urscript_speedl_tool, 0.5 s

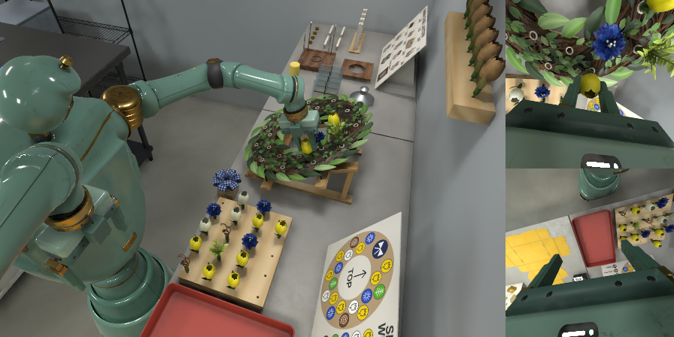R -273 538 286, 0 100 0, 35 0 94, 110. L 160 742 754, 32 94 -10, 89 -33 -32, 33. Base. Camera 971, -1 75 67, 100 1 0

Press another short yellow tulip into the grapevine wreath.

speedl(in_tool([0.000, 0.000, 0.000, 0.00, 0.00, 0.00]), a=5) # right
rq_move(0) # right
speedl(in_tool([-0.001, 0.002, 0.019, 0.01, 0.00, 0.00]), a=5) # left
rq_move(191) # left
set_base([0.000, 0.000, 0.000])
